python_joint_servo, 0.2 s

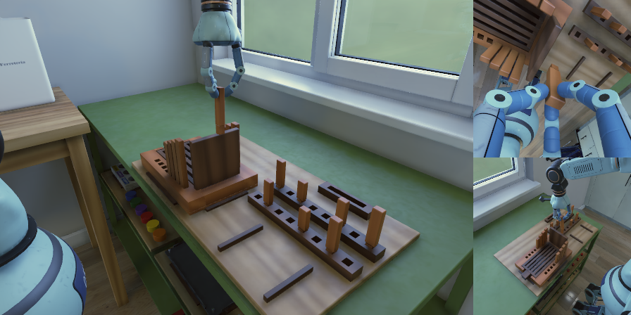R joints -9 10 100 -9 70 103, 411 33 283, -12 -14 -98, 0 -99 14, 13, tips 0 -13 146, 14 7 146, -12 7 146. Torso joints 270. Base. Camera 72 -510 466, 51 72 -47, 81 -58 -2
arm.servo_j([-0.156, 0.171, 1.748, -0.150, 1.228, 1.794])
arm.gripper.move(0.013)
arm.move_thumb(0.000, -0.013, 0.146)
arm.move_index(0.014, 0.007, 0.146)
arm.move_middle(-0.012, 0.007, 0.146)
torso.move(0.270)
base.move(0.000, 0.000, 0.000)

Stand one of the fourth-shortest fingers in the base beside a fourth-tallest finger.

arm.servo_j([-0.274, 0.214, 1.703, -0.156, 1.287, 1.910])
arm.gripper.move(0.000)
arm.move_thumb(0.000, -0.011, 0.145)
arm.move_index(0.009, 0.005, 0.144)
arm.move_middle(-0.006, 0.005, 0.144)
